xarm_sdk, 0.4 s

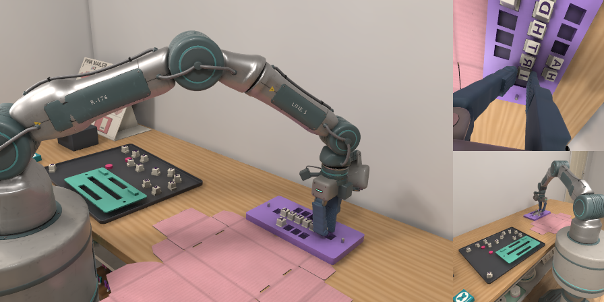R 680 -306 797, 1 0 -100, 99 15 1, 22. Base. Camera -66 -869 1371, 55 74 -38, 81 -59 2
arm.set_servo_cartesian([679.6, -306.2, 797.5, 179.6, 0.3, 98.7])
arm.set_gripper_position(212)
base.move(0.0, 0.0, 0.0)

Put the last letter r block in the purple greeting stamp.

arm.set_servo_cartesian([666.9, -282.8, 832.4, 179.4, 0.3, 99.7])
arm.set_gripper_position(240)
